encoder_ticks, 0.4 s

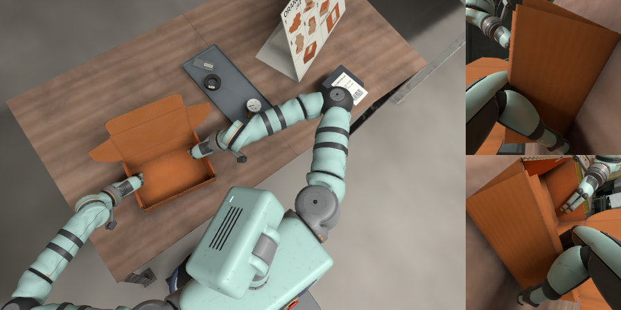R joints 83 73 -81 131 67 -49 16, 455 -126 58, 40 -13 -91, 16 98 -7, 34, tips 11 -1 104, 17 49 105, 3 43 103. L joints 63 67 -68 115 97 -20 -53, 490 83 33, 48 -31 -82, 14 95 -27, 30, tips 11 5 105, 17 -40 102, 5 -37 100. Torso joints 179. Base. Camera 119 131 1179, 22 -29 -93, -57 -81 12
2992,2875,1124,3540,2815,1489,2226,34,11,-1,104,17,49,105,3,43,103,2763,2806,1274,3356,3156,1817,1449,30,11,5,105,17,-40,102,5,-37,100,179,0,0,2048

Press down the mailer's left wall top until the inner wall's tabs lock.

3096,2953,1143,3537,3089,1491,2099,14,13,20,104,17,50,105,3,46,105,2740,2798,1276,3350,3133,1843,1421,31,11,4,105,17,-41,102,4,-39,96,178,0,0,2048
